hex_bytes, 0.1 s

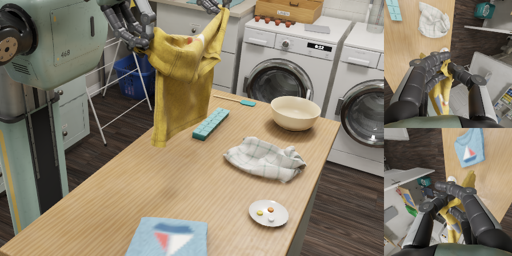R -71 254 751, 48 85 -24, -76 53 38, 0, tips 0 7 141, 23 -14 139, 0 20 152, -23 -14 139. L 95 259 1069, 47 85 -24, 76 -53 -38, 1, tips 0 6 142, 23 -4 144, 0 -13 147, -23 -6 144. Base. Camera 708, 3 50 87, 100 -6 0

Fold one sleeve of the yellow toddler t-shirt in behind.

8007E88A2800800800FFF8008008008008008008008008008008008007F6834875800800800FFF800800800800800800800800800800800800800800800
